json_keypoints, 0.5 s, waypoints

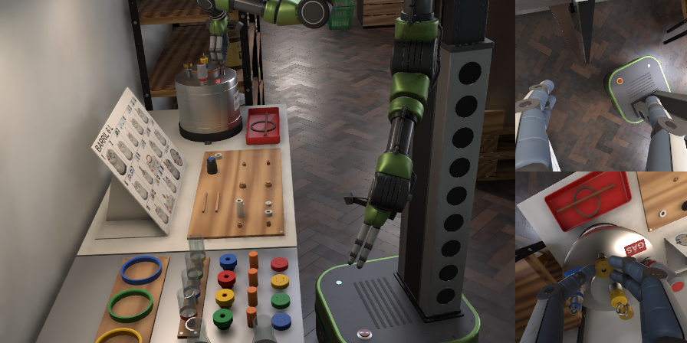R 459 -476 254, 4 6 -100, 50 86 7, 17, tips 0 -15 145, 12 18 146, -12 18 146. L 240 339 12, 21 -27 -94, -52 -84 12, 126, tips 0 75 145, 12 -74 147, -12 -74 147. Base. Camera 670 1498 868, -14 -87 -47, -98 19 -6
{"right": {"points": [454.6, -482.5, 374.0, 449.9, -491.5, 253.1, 468.1, -459.9, 255.5], "thumb": [0.0, -15.4, 144.8], "index": [11.5, 18.1, 146.0], "middle": [-11.5, 18.4, 145.9]}, "left": {"points": [214.8, 371.4, 124.6, 201.9, 277.7, 20.7, 278.6, 400.8, 2.9], "thumb": [0.0, 75.2, 145.4], "index": [11.5, -74.1, 146.5], "middle": [-11.5, -74.1, 146.5]}, "base": [0.0, 0.0, 0.000]}

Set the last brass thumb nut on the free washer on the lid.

{"right": {"points": [454.2, -483.6, 374.3, 448.4, -494.3, 253.1, 469.7, -458.6, 256.1], "thumb": [0.0, -18.6, 145.1], "index": [11.5, 21.4, 146.3], "middle": [-11.5, 21.7, 146.2]}, "left": {"points": [214.9, 371.4, 124.7, 201.9, 277.6, 20.9, 278.5, 400.7, 2.9]}}
